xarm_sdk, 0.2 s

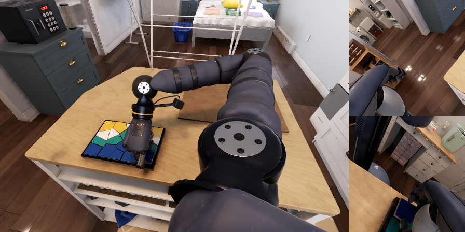R 305 -277 34, 0 0 -100, -29 96 0, 22, tips 17 21 107, 17 71 108, 6 45 63, -10 42 56, -22 42 51. L 610 -8 232, 0 0 -100, -100 0 0, 96, tips 15 12 123, 21 -106 124, 4 -106 125, -13 -107 122, -28 -104 102. Base. Head -61 44. Camera 90 -72 496, 35 -63 -70, -88 -48 0
right.set_servo_cartesian([305.1, -277.0, 34.0, -179.9, -0.2, -163.2])
right.set_gripper_position(193)
right.move_thumb(16.6, 21.1, 107.0)
right.move_index(16.7, 70.7, 107.9)
right.move_middle(6.3, 45.1, 63.1)
right.move_ring(-10.4, 42.1, 56.2)
right.move_little(-21.9, 41.7, 51.4)
left.set_servo_cartesian([610.2, -8.5, 232.1, -179.7, 0.2, -89.8])
left.set_gripper_position(850)
left.move_thumb(15.1, 12.0, 123.1)
left.move_index(21.1, -105.7, 124.2)
left.move_middle(4.0, -106.2, 125.3)
left.move_ring(-12.5, -106.9, 121.5)
left.move_little(-28.1, -104.4, 102.2)
base.move(0.0, 0.0, 0.0)
head.move(-61.1, 44.2)

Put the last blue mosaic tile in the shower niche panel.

right.set_servo_cartesian([304.7, -276.4, 30.3, -179.9, -0.2, -163.5])
right.set_gripper_position(57)
right.move_thumb(16.6, 27.7, 104.6)
right.move_index(17.8, 62.5, 104.7)
right.move_middle(6.3, 45.2, 63.2)
right.move_ring(-10.2, 41.9, 56.7)
right.move_little(-21.2, 40.8, 52.0)
head.move(-61.0, 44.2)
